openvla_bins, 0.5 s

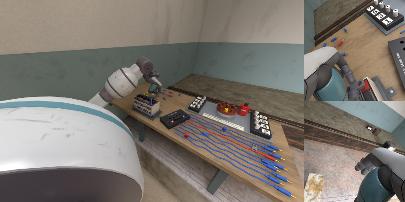R 678 155 9, 0 85 52, 94 -17 29, 119, tips 21 -14 152, 30 130 154, 6 130 155. L 16 -20 759, -13 93 35, -60 21 -77, 4, tips 24 -40 133, 27 -73 135, 9 -55 78. Base. Head 70 31. Camera 497, 0 -86 -52

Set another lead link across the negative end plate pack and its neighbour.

128 128 128 128 128 128 255 128 128 128 128 128 128 128 128 128 127 133 130 128 128 128 0 128 128 128 128 128 128 128 128 128 128 128 128 128 128
